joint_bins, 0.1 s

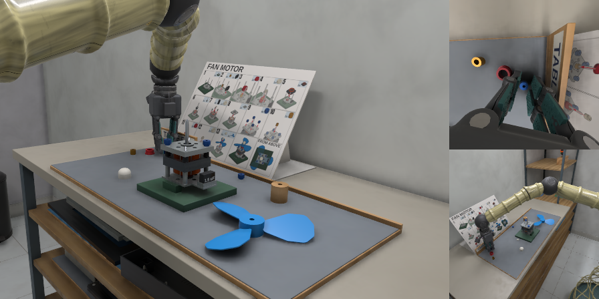R joints 108 2 51 59 -53 -70 -13, 927 80 35, 0 0 -100, 83 -56 0, 22. Torso joints 517. Camera 52 -647 326, 83 50 -26, 52 -85 3

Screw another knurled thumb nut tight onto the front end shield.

128 127 127 128 127 128 129 19 128
